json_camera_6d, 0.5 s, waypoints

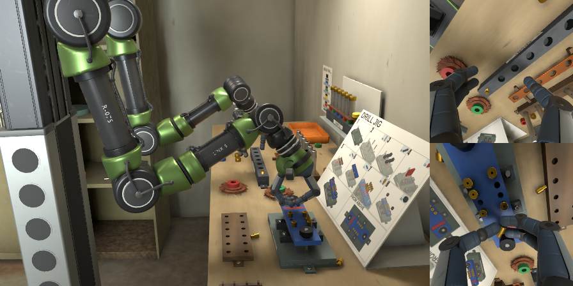R 201 159 1006, 4 96 29, -97 -3 25, 2, tips 0 -10 129, 12 6 130, -12 11 131. L 135 22 1405, 5 96 29, 75 -22 63, 78, tips 0 48 146, 12 -47 147, -12 -47 147. Base. Camera 531, -4 -96 -29
{"right": {"position": [0.201, 0.159, 1.006], "rotation": [-0.243, 0.289, -0.926, -0.969, -0.029, 0.246], "gripper": 0.002, "thumb": [0.000, -0.010, 0.129], "index": [0.012, 0.006, 0.130], "middle": [-0.012, 0.011, 0.131]}, "left": {"position": [0.135, 0.022, 1.405], "rotation": [-0.664, -0.184, 0.725, 0.747, -0.223, 0.627], "gripper": 0.078, "thumb": [0.000, 0.048, 0.146], "index": [0.012, -0.047, 0.147], "middle": [-0.012, -0.047, 0.147]}, "base": [0.000, 0.000, 0.000]}

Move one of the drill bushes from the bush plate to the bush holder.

{"right": {"position": [0.130, 0.155, 0.961], "rotation": [-0.530, 0.266, -0.805, -0.847, -0.116, 0.519], "gripper": 0.000, "thumb": [0.000, -0.007, 0.128], "index": [0.012, 0.006, 0.130], "middle": [-0.012, 0.008, 0.129]}, "left": {"position": [0.135, 0.022, 1.405], "rotation": [-0.664, -0.184, 0.725, 0.747, -0.224, 0.627], "gripper": 0.079, "thumb": [0.000, 0.048, 0.146], "index": [0.012, -0.047, 0.147], "middle": [-0.012, -0.047, 0.147]}, "base": [0.000, 0.000, 0.000]}
